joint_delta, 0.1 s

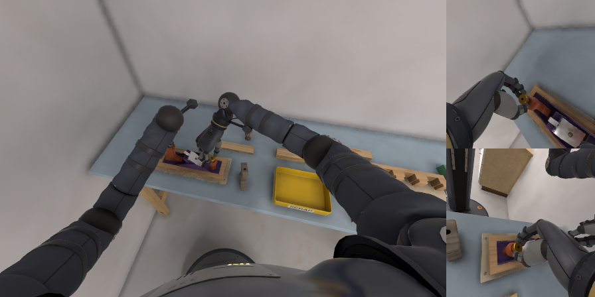R joints 54 17 -62 70 89 -86 -83, 499 -28 91, 0 0 -100, -57 82 0, 18, tips 15 29 125, 24 63 126, 7 63 126, -10 40 64, -21 39 57. L joints 34 10 -39 97 -9 -109 72, 564 132 143, 0 0 -100, -74 -68 0, 19, tips 15 -29 124, 24 -63 126, 6 -62 126, -10 -40 64, -21 -39 58. Torso joints 857. Base. Head -9 55. Camera 123 -11 678, 57 -9 -82, -16 -99 0

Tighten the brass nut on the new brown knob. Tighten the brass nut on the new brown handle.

R445563528620429628744485t501511497i499493498m500495498r500500497l501501498 L487583492562623624347484t501489497i499507498m500506497r500500497l500500497 B500500500
